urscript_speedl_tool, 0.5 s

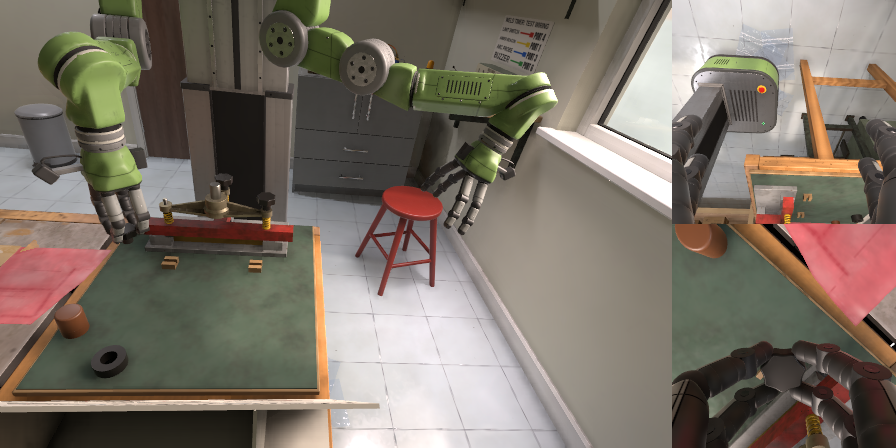R -320 381 497, 1 100 -2, -72 2 70, 14, tips 19 -16 145, 18 14 146, -18 12 145, -18 -13 145. L 274 356 649, -38 93 -4, 11 0 -99, 126, tips 18 74 147, 18 -74 147, -18 -74 147, -18 74 147. Base. Camera 487, 6 55 83, 99 -12 0

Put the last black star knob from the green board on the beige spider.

speedl(in_tool([-0.098, 0.030, -0.079, -0.01, -0.01, -1.65]), a=5) # right
rq_move(255) # right
set_thumb([0.000, 0.000, 0.000]) # right
set_index([0.000, 0.000, 0.000]) # right
set_middle([0.000, 0.000, 0.000]) # right
set_ring([0.000, 0.000, 0.000]) # right
speedl(in_tool([0.000, 0.000, 0.000, 0.00, 0.00, 0.00]), a=5) # left
rq_move(0) # left
set_thumb([0.000, 0.000, 0.000]) # left
set_index([0.000, 0.000, 0.000]) # left
set_middle([0.000, 0.000, 0.000]) # left
set_ring([0.000, 0.000, 0.000]) # left
set_base([0.000, 0.000, 0.000])
